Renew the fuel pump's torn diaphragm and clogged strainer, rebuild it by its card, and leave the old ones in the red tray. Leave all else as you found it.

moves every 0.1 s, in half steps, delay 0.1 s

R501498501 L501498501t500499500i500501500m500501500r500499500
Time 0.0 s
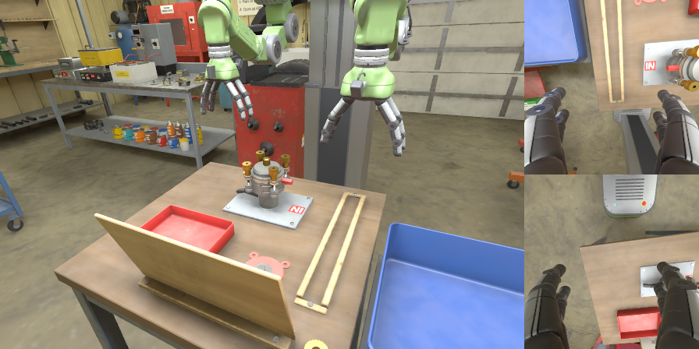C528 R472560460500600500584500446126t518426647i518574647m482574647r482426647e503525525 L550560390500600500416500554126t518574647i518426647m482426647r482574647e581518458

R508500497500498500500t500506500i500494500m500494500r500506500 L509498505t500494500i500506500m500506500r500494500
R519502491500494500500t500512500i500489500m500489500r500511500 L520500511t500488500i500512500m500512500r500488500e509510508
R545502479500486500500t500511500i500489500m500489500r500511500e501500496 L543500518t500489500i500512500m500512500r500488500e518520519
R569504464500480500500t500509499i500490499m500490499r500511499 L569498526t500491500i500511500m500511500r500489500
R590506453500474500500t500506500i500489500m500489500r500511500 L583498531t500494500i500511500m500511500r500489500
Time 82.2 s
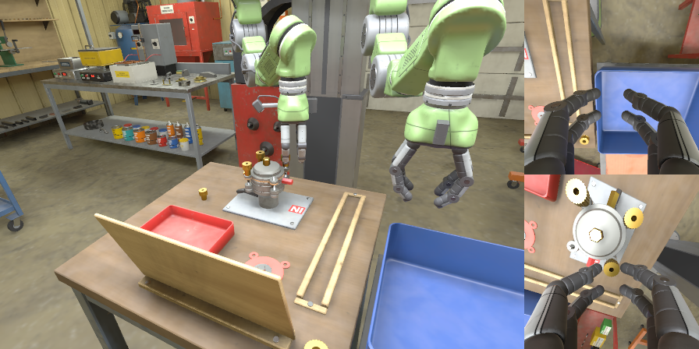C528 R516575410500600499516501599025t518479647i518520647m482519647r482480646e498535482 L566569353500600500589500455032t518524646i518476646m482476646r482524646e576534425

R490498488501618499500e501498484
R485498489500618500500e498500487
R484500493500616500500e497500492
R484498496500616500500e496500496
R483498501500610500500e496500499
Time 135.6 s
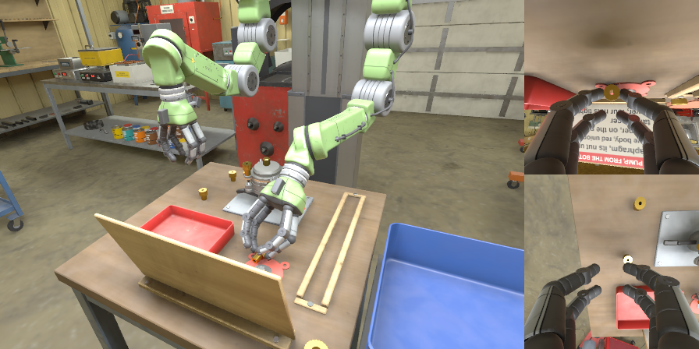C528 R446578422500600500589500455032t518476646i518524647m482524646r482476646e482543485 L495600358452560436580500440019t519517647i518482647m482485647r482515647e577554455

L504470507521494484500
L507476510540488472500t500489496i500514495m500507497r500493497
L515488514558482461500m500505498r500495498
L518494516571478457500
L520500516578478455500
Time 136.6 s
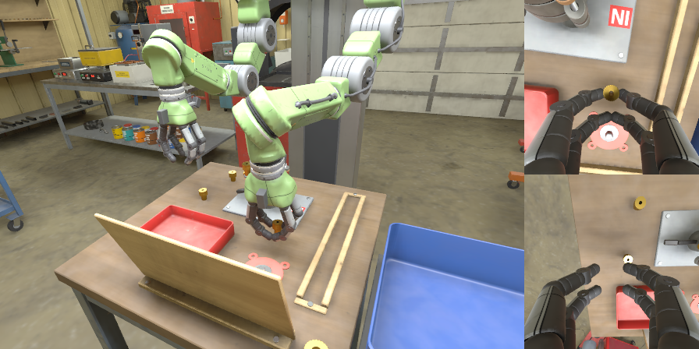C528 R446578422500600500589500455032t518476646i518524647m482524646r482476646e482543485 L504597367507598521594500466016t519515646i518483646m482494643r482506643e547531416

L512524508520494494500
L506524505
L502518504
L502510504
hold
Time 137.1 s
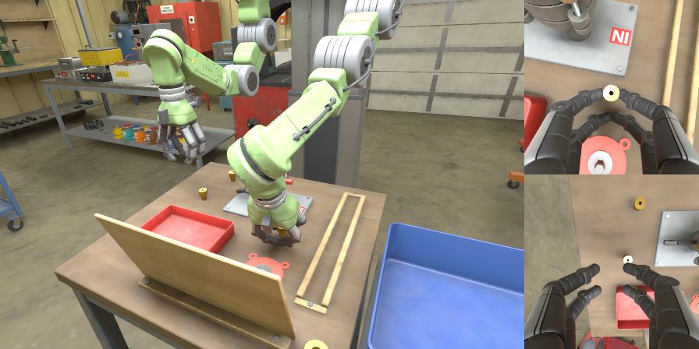C528 R446578422500600500589500455032t518476646i518524647m482524646r482476646e482543485 L506603370512591540596500472016t519515646i518483646m482494643r482506643e541522404

hold
L503498500500500500500t500492497i501511496m500504499r500496499
Lt500497499i500504499m500501500r500499500
Lt500501500i500499500m500499500r500501500
Lt500501500i500499500
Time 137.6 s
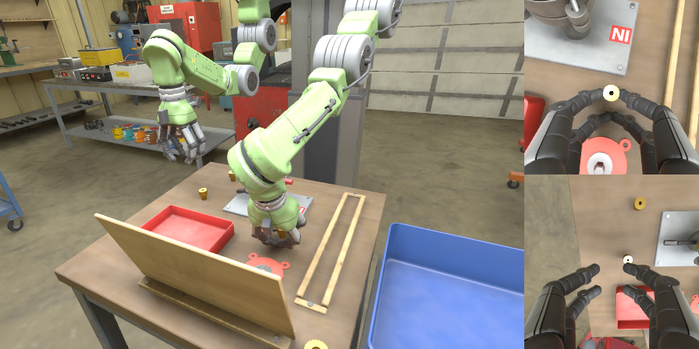C528 R446578422500600500589500455032t518476646i518524647m482524646r482476646e482543485 L506604369512591540596500472018t519516646i518482646m482493643r482507643e541522404

Lt500502500i500498500m500498500r500502500
L503496503t500502500i500498500m500497500r500503500
L503486503t500506500i500495500m500491501r500509501
L503476503497500500500t500508500i500492500m500486502r500514502
L502474504489500503500i500495500m500486503r500514503
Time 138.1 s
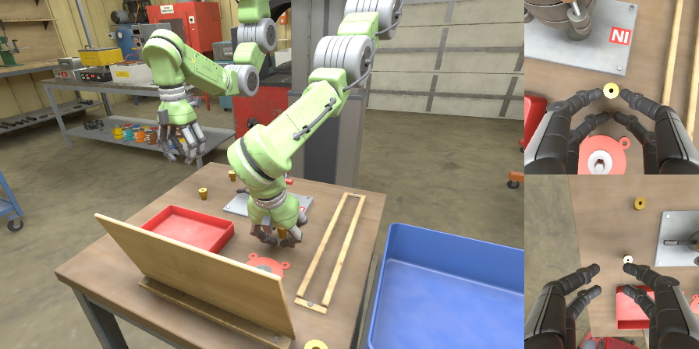C528 R446578422500600500589500455032t518476646i518524647m482524646r482476646e482543485 L506602369512591540596500472027t519521647i518478646m482487644r482513644e541522404

L503476506479500508500m500490502r500510502
L503480508465500511500
L505482510454500514500m500497501r500503501
L505486510457500514500
L503490506466500510500
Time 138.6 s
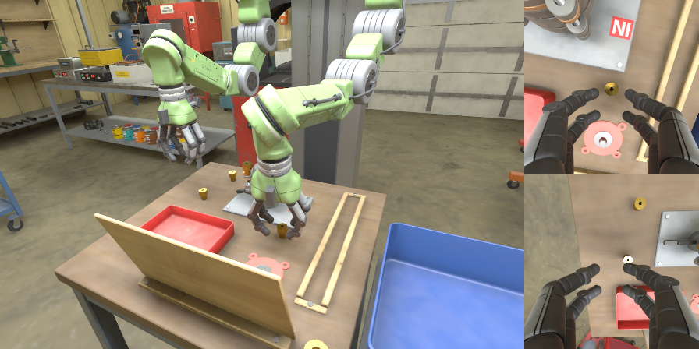C528 R446578422500600500589500455032t518476646i518524647m482524646r482476646e482543485 L506597370503599511596500472036t519526647i518474647m482475646r482525646e551535421

L501494501482500505500
L500498500
hold
L501500501
hold
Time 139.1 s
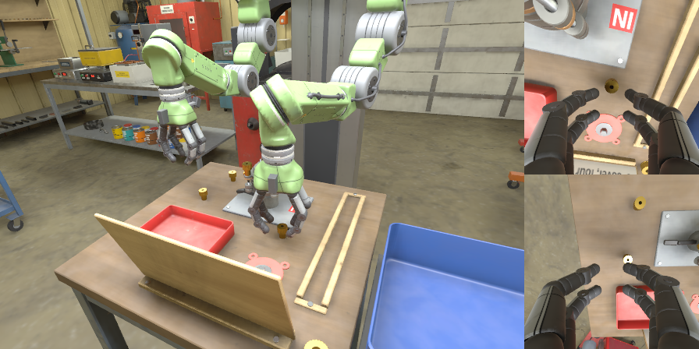C528 R446578422500600500589500455032t518476646i518524647m482524646r482476646e482543485 L506596370500600500596500472036t519526647i518474647m482474647r482526647e555540429

hold
L503498503
L503498503
hold
hold
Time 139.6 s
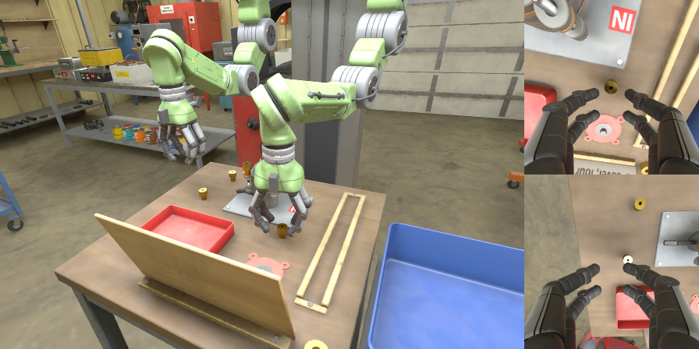C528 R446578422500600500589500455032t518476646i518524647m482524646r482476646e482543485 L506595370500600500596500472036t519526647i518474647m482474647r482526647e556541429

L500484503t500499500i500501500m500502500r500498500
L500466506500504500500t500495499i500507498m500507498r500493498
L493444513500514500500t500498500i500502500m500501500r500498500
L482426525500528500500
L468422546500554500500i500498501
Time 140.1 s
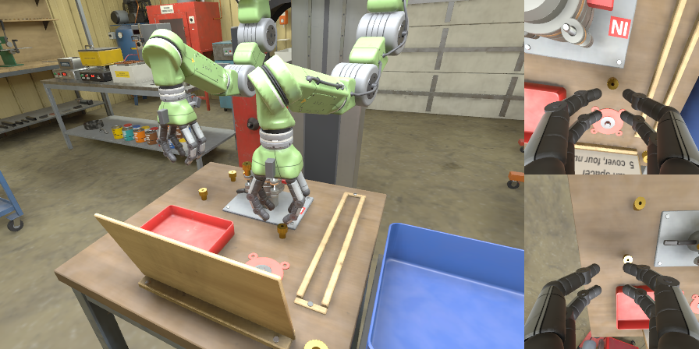C528 R446578422500600500589500455032t518476646i518524647m482524646r482476646e482543485 L504584373500600500592500461030t519523646i518477646m482477646r482523646e554537430

L454426567500578500500m500499500
L446440581501592499500r500501500
L446452584501596499500
L449460584501596499500
L456468579500588500500
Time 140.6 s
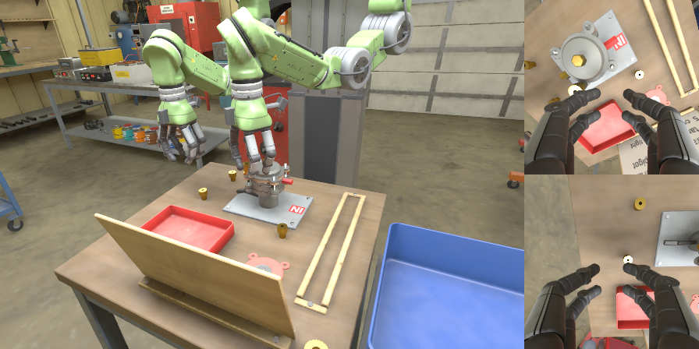C528 R446578422500600500589500455032t518476646i518524647m482524646r482476646e482543485 L491570391500600499542500409031t519523646i518476647m482476646r482524647e551530435

L467486562500570500500
L477506545500552500500
L490530526501528501500
L499546510501510501500
L501544501e504514501
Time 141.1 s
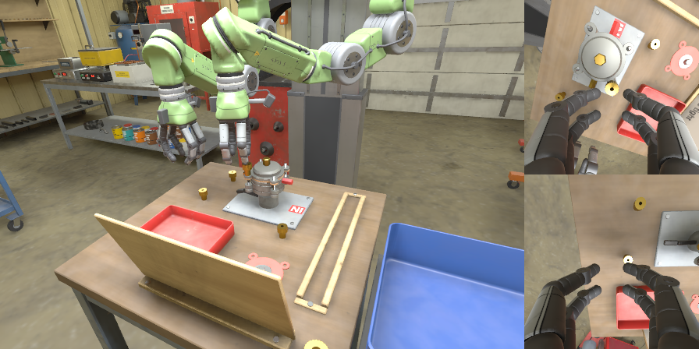C528 R446578422500600500589500455032t518476646i518524647m482524646r482476646e482543485 L484573403500600500493500400031t519523646i518476647m482476646r482524647e549530441

L501526499e503504500
L503512500e501504499
Le500502500
L503498503
hold
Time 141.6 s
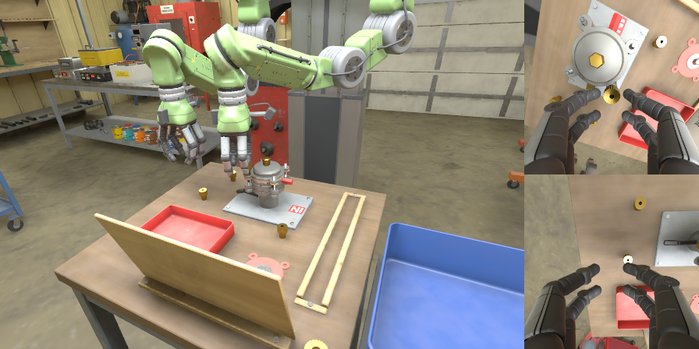C528 R446578422500600500589500455032t518476646i518524647m482524646r482476646e482543485 L484577403500600500493500400031t519523646i518476647m482476646r482524647e549530441

Lt500497500i500503500m500502500r500497500
Lt500495500i500505500m500505500r500495500
Lr500495500
Lt500495500i500505500m500505500r500495500
Lt500495500i500505500m500505500r500495500
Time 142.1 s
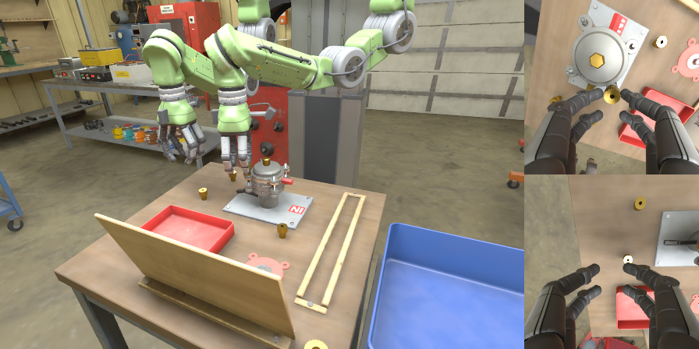C528 R446578422500600500589500455032t518476646i518524647m482524646r482476646e482543485 L484577403500600500493500400021t519518647i518481647m482481646r482519647e549530441

Lm500505500r500496500
L503498500500498500500t500493497i500510496m500509496r500490496
L503500500500484500500t500480490i500528485m500526486r500473486
L503500497500468500500t500472484i500539475m500535477r500464477
L503498494500448500500t500475487i500535480m500524486r500475485
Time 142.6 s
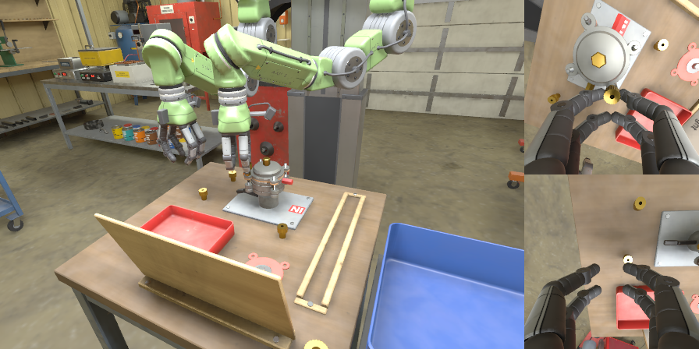C528 R446578422500600500589500455032t518476646i518524647m482524646r482476646e482543485 L484577403500600500501500400015t518516646i518484646m482494641r482505642e549530441

L505496491500432500500t500475487
L505496491500426500500i500534481m500522488r500478487
L507498490500424500500t502476488i500534482r500479488
L508496491500422500500i500533482m500521489
L510496493500428500500t501477489i500532483m500520489r500480488
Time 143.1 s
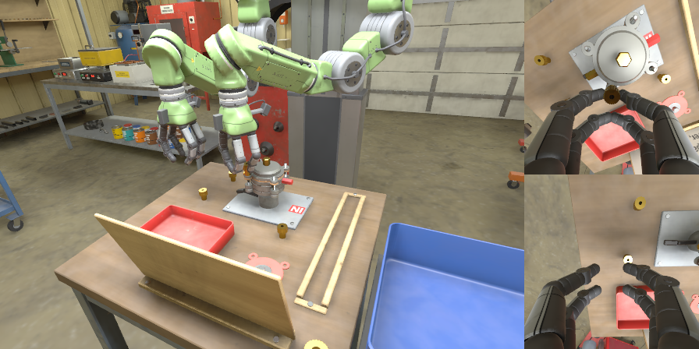C528 R446578422500600500589500455032t518476646i518524647m482524646r482476646e482543485 L485577400500600500561500421015t518515646i518484646m482495642r482505642e549533439

L507498498500456500500t500478489i499531484m500518490r500481489
L504498501500484500500t500479490i499530485m500517491r500482490
Lt500480491i499528486m500516492r500483491
Lr500484491
L501496501500498500500t500482492i499526488m500514493r500486493
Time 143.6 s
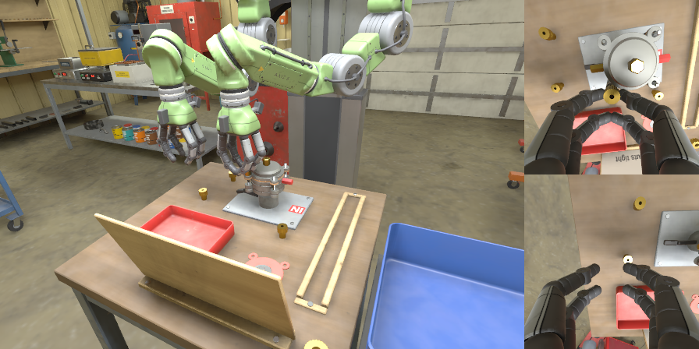C528 R446578422500600500589500455032t518476646i518524647m482524646r482476646e482543485 L486577399500600500581500441015t518515646i518484646m482495642r482505642e549534439

L504492501500490500500t500484493i499523490m500511495r500488494
L506488500500476500500t500485494i499521491m500509496r500490495
L510488498500440500500t500486495i499520492m500508497r500491496
L515486498499404501500i499519492m500507497r500492497
L520488499499388501500t501487495r500493497e508506500
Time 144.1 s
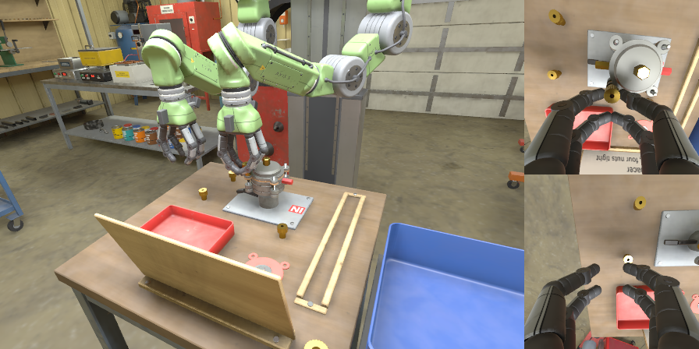C528 R446578422500600500589500455032t518476646i518524647m482524646r482476646e482543485 L487576398500600500596500471016t518516647i518484646m482494643r482506643e549535439

L520492502501386501500t501488495i499516494m500505498r500495498e510498501
L519496506501384501500t500490496i499513495m500502499r500497499e510498501
L516496509500392500500t500492497i499511496m500499500r500500499e510496504
L510496507500434500500t500494498i499509497m500498501r500502501
L504496504501476501500t500494498i499508497m500497501r500503501
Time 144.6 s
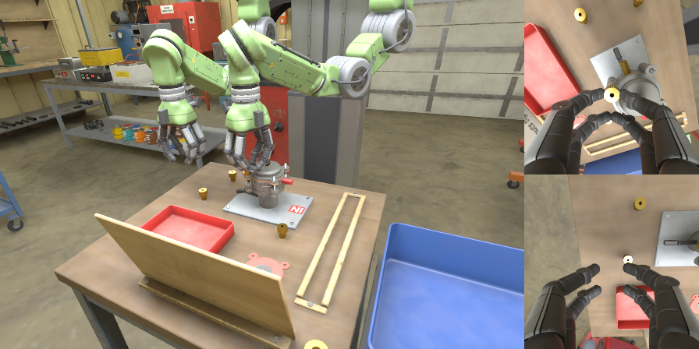C528 R446577422500600500589500455032t518476646i518524647m482524646r482476646e482542485 L492575399500600499574501567017t518516647i518483647m482492643r482507643e553536441

Li499508497
L501498501t500495498i499507498m500498501
L501498501500502500500t500496498i499505498
L501498501500504500500t500499499i500502499m500501500
L500498500500516500500t500501500i500499500m500501499
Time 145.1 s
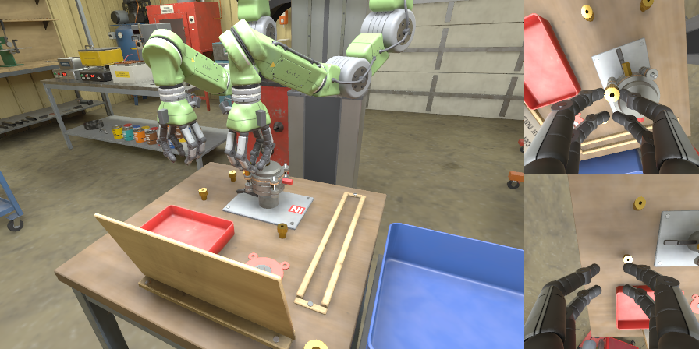C528 R446578422500600500589500455032t518476646i518524647m482524646r482476646e482543485 L491575399500600500573500569018t518517647i518483647m482490645r482509644e553536440

L494498497500554500500i500499500m500500499r500501500
L488498495500594500500t500502500i500498500m500498500r500502500
L487498496500614500500t500502500i500497500m500496500r500503500
L484500499500616500500t500504500i500496500m500495500r500504500
L485500505500616500500t500502500i500498500m500496501r500505501
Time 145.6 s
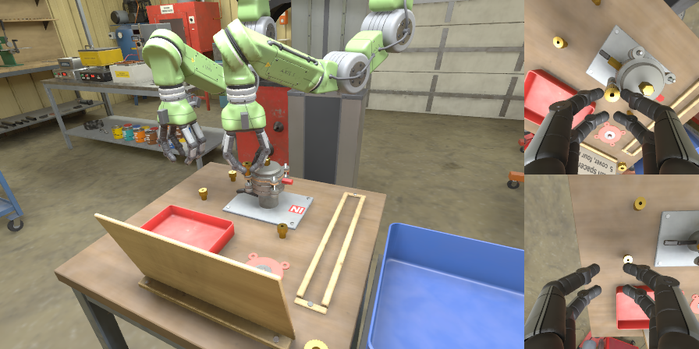C528 R446578422500600500589500455032t518476646i518524647m482524646r482476646e482543485 L489575398500600500600500503024t518520647i518480647m482489644r482511644e551533439

L485498508500618500500m500495502r500506502
L488498510500618500500t500499499m500495502r500506501
L491498513499616501500i500501499m500495501r500505501
L495498517499616501500m500496501
L496498519500618500500r500502501
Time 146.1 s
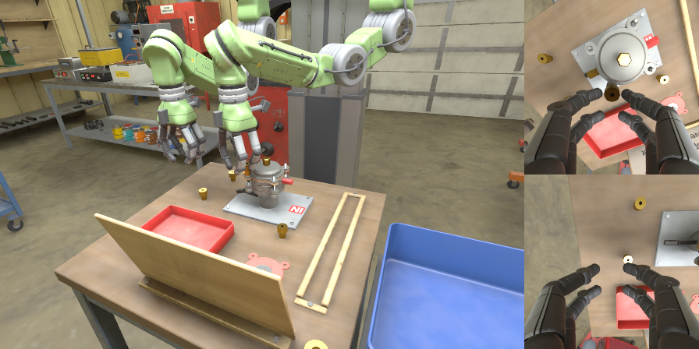C528 R446578422500600500589500455032t518476646i518524647m482524646r482476646e482543485 L484575401500600500548500412026t518521647i518479647m482482646r482519646e549529440

L499500518500616500500
L504500520500616500500
L508498518500616500500
L512498517500616500500
L516498515500618500500
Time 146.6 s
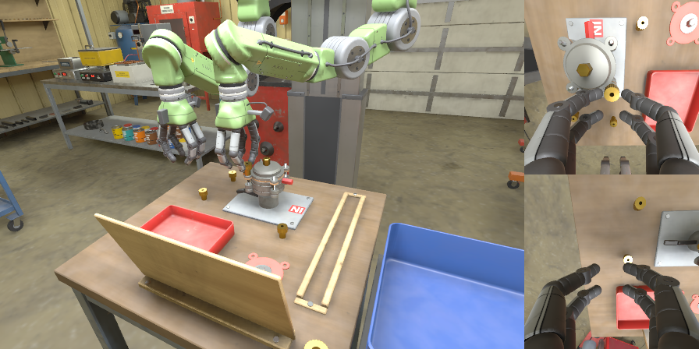C528 R446578422500600500589500455032t518476646i518524647m482524646r482476646e482543485 L485575405500600500443500418025t518521646i518480646m482480646r482520647e551525442

L517498511500616500500
L519498506500616500500
L519500504500608500500
L513500501500568500500
L506498500500524500500
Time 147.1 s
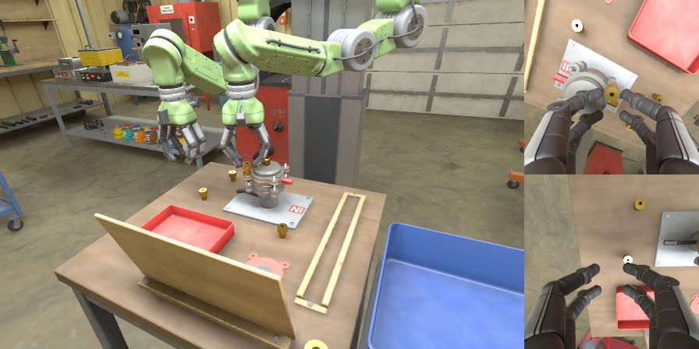C528 R446578422500600500589500455032t518476646i518524647m482524646r482476646e482543485 L489575407500600500400500510025t518521646i518480646m482480646r482520647e556521445

hold
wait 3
L501500501
hold
hold
L501500501500496500500t500498500i500502500m500502500r500497500
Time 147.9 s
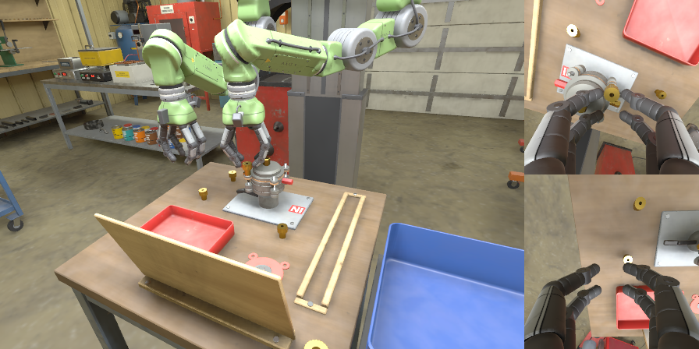C528 R446578422500600500589500455032t518476646i518524647m482524646r482476646e482543485 L489575407500600500401500511025t518521646i518480646m482480646r482520647e556521445

L501498501500492500500t500495500i500504500m500504500r500495500
L499498501499490501500r500495500
L499500501499480501500t500496500i500504500m500504500
L494500500500444500500t500496498i500508497m500507497r500492497
L487498499500406500500t500489495i500517493m500515493r500484493
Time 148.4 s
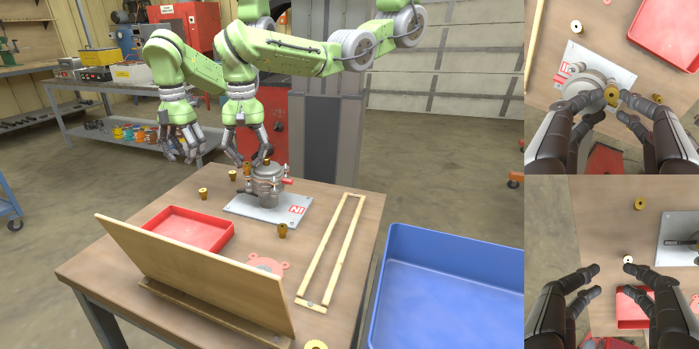C528 R446578422500600500589500455032t518476646i518524647m482524646r482476646e482543485 L488575407500600500400500496019t518517647i518482647m482484646r482515647e556521445

L486498495500388500500t500484492i500524489m500521490r500478489
L487498491501384501500m500516493r500484492
L490498488500384500500t500483493i500524489m500513494r500487493
L491496486500384500500r500487494
L495498485499384501500t501484494
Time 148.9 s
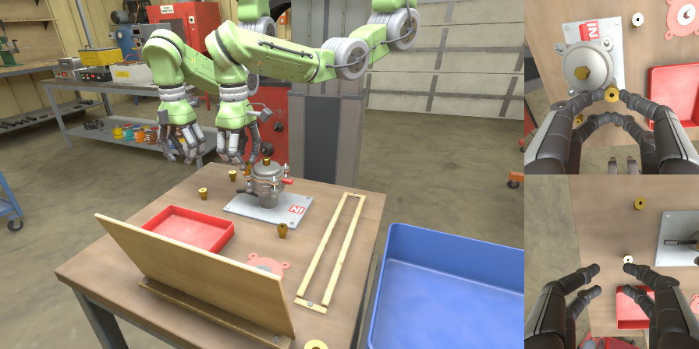C528 R446578422500600500589500455032t518476646i518524647m482524646r482476646e482543485 L484575404500600500464500407016t518515646i518484646m482494642r482505642e550526442

L499498483499384501500e493508490
L504498484500386500500
L507498484500384500500
L511498485500384500500
L514498488500386500500
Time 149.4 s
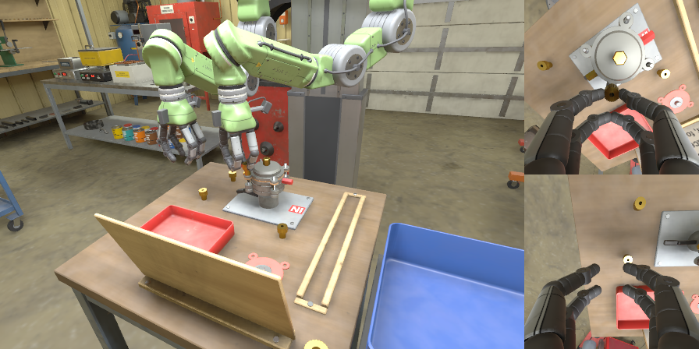C528 R446578422500600500589500455032t518476646i518524647m482524646r482476646e482542485 L485575400500600500566500425016t519516646i518484646m482494642r482505642e549530439

L517498494500386500500
L518498495500384500500
L520498499500384500500i500523490m500512495r500488494
L520498502500384500500
L519500506500384500500
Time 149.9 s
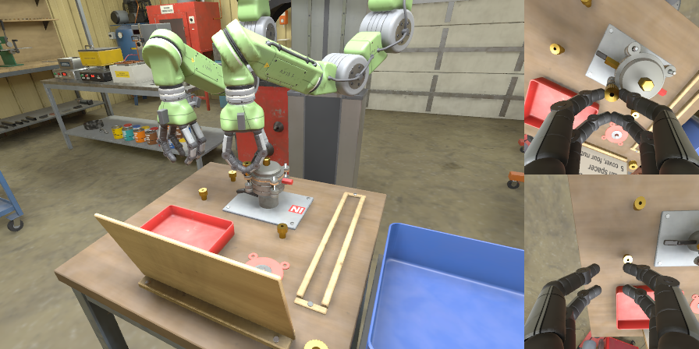C528 R446578422500600500589500455032t518476646i518524647m482524646r482476646e482542485 L489575398500600500599500513016t519516646i518484646m482494642r482505643e550534439

L516500509500394500500t499485494i500521491m500511495r500489495
L510498507500434500500m500510495r500490495
L503498503500476500500t500486494i501520491
Lt500487494i501519492m500509496r500491495
Lm500508496
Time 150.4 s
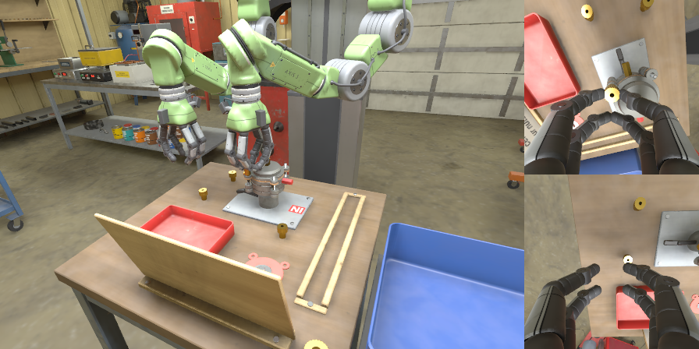C528 R446578422500600500589500455032t518476646i518524647m482524646r482476646e482542485 L492575399500600500572500569016t518516646i518484646m482494643r482505643e552538440

Lt500490496i500514495m500506497r500493497
L500500500500506500500t500496499i500505498m500502499r500498499
L500500500500516500500t500501500i500499500m500499500r500501500
L494498497500554500500t500501500m500499500r500501500
L488500495500594500500t500502500i500498500m500498500r500502500
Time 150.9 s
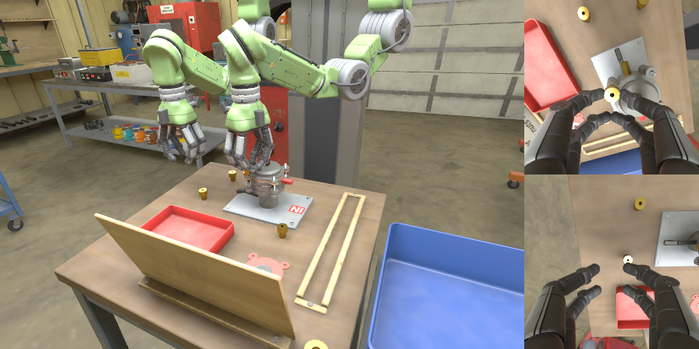C528 R446578422500600500589500455032t518476646i518524647m482524646r482476646e482542485 L491575399500600500584500554020t518518647i518482646m482492643r482507643e551537440

L484498496500614500500t500502500i500498500m500498500r500502500
L484498499499618501500t500502500i500497500m500498500r500503500
L486498503499616501500i500498500m500498500r500502500
L486500509500616500500i500499500m500494502r500507502
L486498512500616500500m500492503r500508503
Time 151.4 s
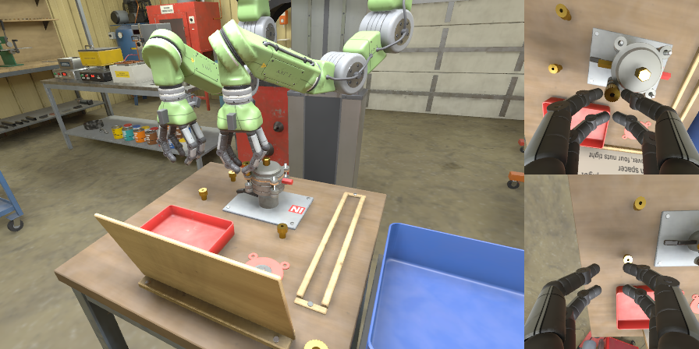C528 R446578422500600500589500455032t518476646i518524647m482524646r482476646e482542485 L486575399500600500587500450025t518521647i518480646m482489643r482510644e549532439

L491498513500616500500m500492503r500508503
L493498516500616500500m500494502r500506502
L496498519500616500500
L501498520500618500500
L505500518500618500500r500502500
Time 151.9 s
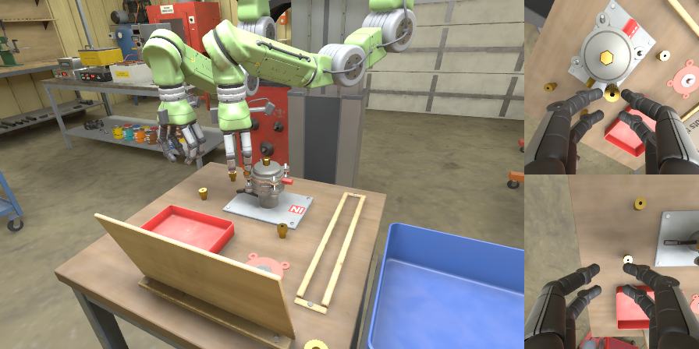C528 R446578422500600500589500455032t518476646i518524647m482524646r482476646e482542485 L484575403500600500494500400025t518521647i518480646m482481646r482519647e549528441

L508500518500616500500m500499500
L512498517500616500500r500501500
L515498514500616500500
L517500511501618501500
L519500506500616500500
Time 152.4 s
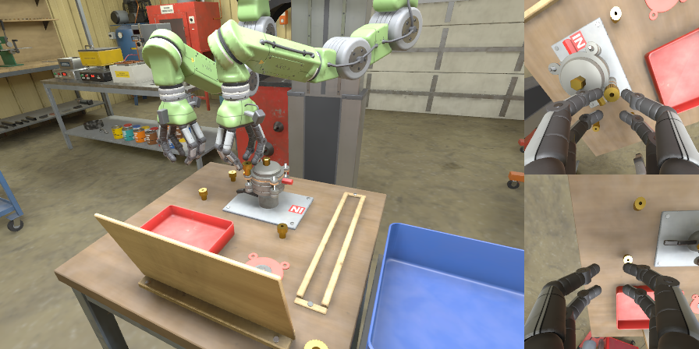C528 R446578422500600500589500455032t518476646i518524647m482524646r482476646e482542485 L487575407500600500408500460025t518521647i518480646m482480646r482520647e553525444

L519498504500608500500
L511498502500568500500
hold
L501500501500504500500
hold
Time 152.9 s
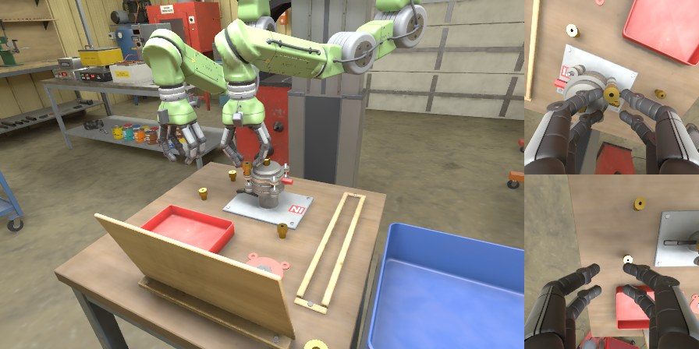C528 R446578422500600500589500455032t518476646i518524647m482524646r482476646e482542485 L489575407500600500401500512025t518521647i518480646m482480646r482520647e555523445

hold
L501498501500496500500t500497500i500502500m500503500r500497500
L501498501500492500500t500495500i500504500m500505500r500495500
L501498501500488500500t500495500i500504500r500495500
L499498501499478501500t500496500i500504500m500504500r500496500
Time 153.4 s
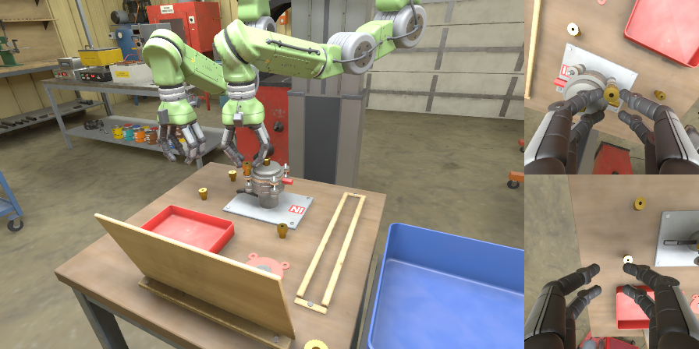C528 R446578422500600500589500455032t518476646i518524647m482524646r482476646e482542485 L489575407500600500400500508020t518517647i518482646m482483647r482517647e555523445

L494498500499444501500t500494497i500508497m500507497r500493497
L489498498500406500500t500488494i500517493m500515493r500484493
L486500495500388500500t501484492i500523489m500520490r500480490
L487498491500384500500t501483492
L490498488500384500500t500483493i500523490m500513494r500487494
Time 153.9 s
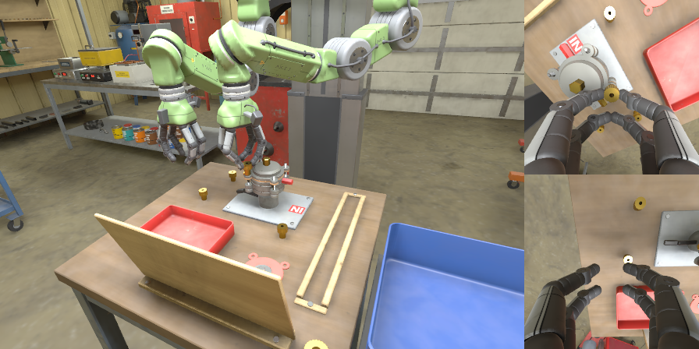C528 R446578422500600500589500455032t518476646i518524647m482524646r482476646e482542485 L486575406500600500421500439016t518516646i518484646m482494642r482505642e553526443

L494498486499384501500t500483493
L498496485499384501500i500524490
L501498484500384500500
L504498484500386500500
L507498484500386500500
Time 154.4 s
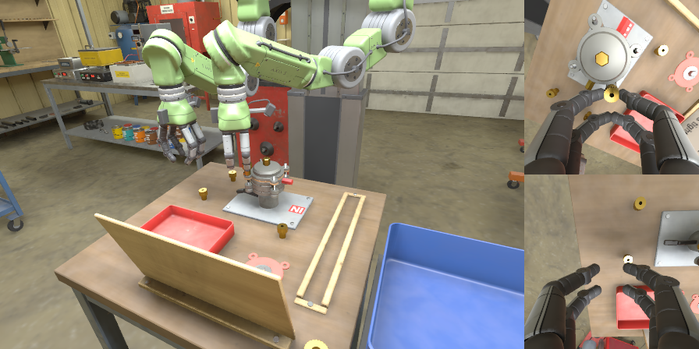C528 R446578422500600500589500455032t518476646i518524647m482524646r482476646e482542485 L484575402500600500518500402016t518516646i518484646m482494642r482505642e549530440

L512498487500384500500t500484493i500522490m500512494r500488494
L515498490500384500500
L515498492500384500500i500521491m500511495r500489495
L518498495500386500500
L520498499500384500500
